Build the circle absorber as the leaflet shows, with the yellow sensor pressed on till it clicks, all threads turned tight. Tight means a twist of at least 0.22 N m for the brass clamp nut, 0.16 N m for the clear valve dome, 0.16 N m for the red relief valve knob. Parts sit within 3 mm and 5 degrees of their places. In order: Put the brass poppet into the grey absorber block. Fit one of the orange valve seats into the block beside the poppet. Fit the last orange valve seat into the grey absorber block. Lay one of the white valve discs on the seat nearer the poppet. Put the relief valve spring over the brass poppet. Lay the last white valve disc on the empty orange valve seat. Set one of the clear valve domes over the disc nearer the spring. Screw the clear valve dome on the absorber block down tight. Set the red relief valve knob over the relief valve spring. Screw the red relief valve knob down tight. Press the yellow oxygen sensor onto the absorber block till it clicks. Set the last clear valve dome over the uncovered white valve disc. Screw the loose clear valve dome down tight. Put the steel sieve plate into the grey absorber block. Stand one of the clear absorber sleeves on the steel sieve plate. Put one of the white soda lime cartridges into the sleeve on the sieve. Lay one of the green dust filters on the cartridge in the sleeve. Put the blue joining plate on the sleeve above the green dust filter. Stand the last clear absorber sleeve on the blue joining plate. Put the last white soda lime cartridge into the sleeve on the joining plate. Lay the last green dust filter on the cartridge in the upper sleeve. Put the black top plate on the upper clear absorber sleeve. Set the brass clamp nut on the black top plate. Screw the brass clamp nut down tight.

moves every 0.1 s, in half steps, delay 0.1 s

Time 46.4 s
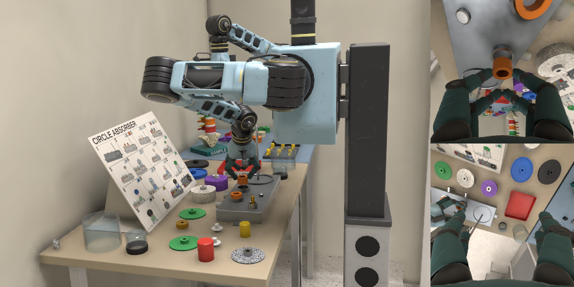C513 R503545634500600500497500600112t519434631i519566631m481566631r481434631e563523665 L514603585499588547400501497027t519522631i519479631m481493627r481508627e467521508

hold
L501500497498500501500
L503500497e500510500
L503502497e498520496
L503506497e497528493
L503508497e499528494
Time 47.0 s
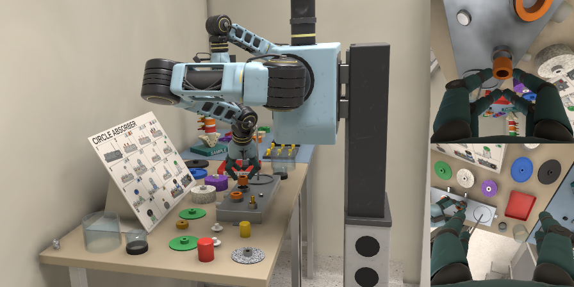C513 R503545634500600500497500600112t519434631i519566631m481566631r481434631e563524665 L514603585499589546400500497027t519522631i519479631m481493627r481508627e467523508

L501510497
L501510497
L502512499
L502512499
L501512497
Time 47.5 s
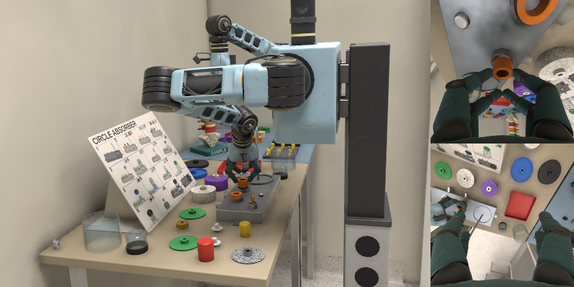C513 R503545634500600500497500600112t519434631i519566631m481566631r481434631e564523665 L514606585499589546400500497027t519522631i519479631m481493627r481508627e467527508

L501512497
L501510497
L501510497
hold
L501506497
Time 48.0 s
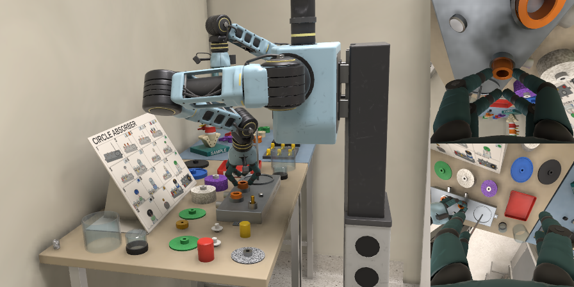C513 R503545634500600500497500600112t519434631i519566631m481566631r481434631e564523665 L514608585499589547400500497027t519522631i519479631m481493627r481508627e467529508

L501504497
L501504497
hold
hold
hold
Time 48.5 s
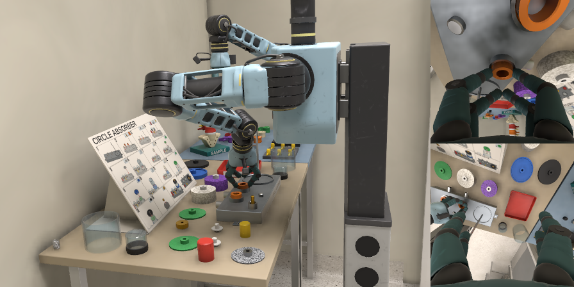C513 R503545634500600500497500600112t519434631i519566631m481566631r481434631e564523665 L514609585499589546400500497027t519522631i519479631m481493627r481508627e467530508

Lt500495499i500507498
Lt500501500i500501500
Lt500502500i500498500m500498500r500502500
Lt500504500i500496500m500495501r500505501
Lt500510500i500490500m500484502r500516502
Lt500511500i500489500m500481503r500519503
Lt500506500i500494500m500482503r500517503
